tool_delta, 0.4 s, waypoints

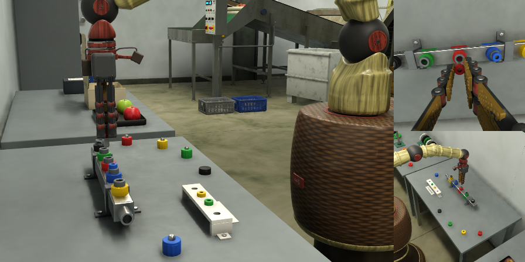R -213 259 1098, 1 100 1, 26 0 -97, 17. Camera 1242, 0 23 97, 100 0 0

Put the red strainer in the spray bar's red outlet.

R501499531499502500494
